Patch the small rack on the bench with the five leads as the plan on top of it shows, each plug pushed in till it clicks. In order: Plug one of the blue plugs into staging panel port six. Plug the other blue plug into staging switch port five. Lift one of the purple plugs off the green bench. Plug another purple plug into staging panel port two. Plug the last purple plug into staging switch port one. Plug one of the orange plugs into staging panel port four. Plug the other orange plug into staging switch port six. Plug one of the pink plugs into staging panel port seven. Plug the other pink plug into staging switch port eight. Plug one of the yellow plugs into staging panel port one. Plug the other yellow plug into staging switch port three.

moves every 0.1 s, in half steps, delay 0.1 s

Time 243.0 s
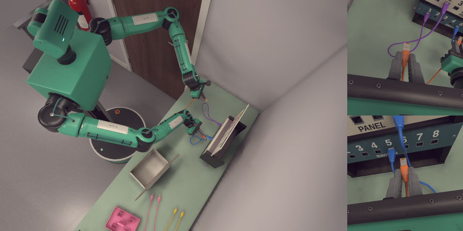C570 R564826333568557453443499418012e471741306 L562790387552583478462500408012e502718482

R498498498 L496498497
hold
hold
R492482503e503486496
R485466506e508474489
R483456506e506470483
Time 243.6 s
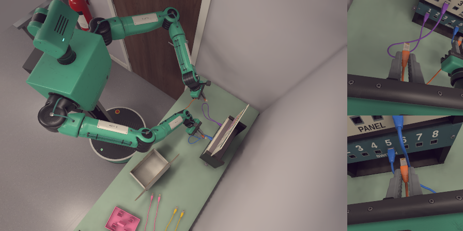C570 R564823334568557453443500418012e472737305 L562790387552583478462499408012e502718482

R481452507e506470485
R481454503
R480462499
R479470489
R478482481500500500500
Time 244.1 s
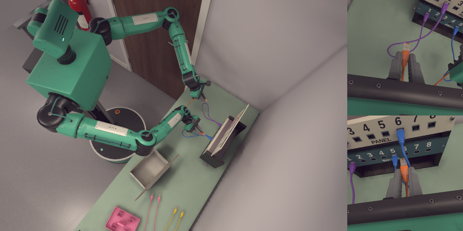C570 R558812335568557453443500418012e473730298 L562790387552583478462499408012e502718482

R481490477
R483494477
R488496486
hold
hold
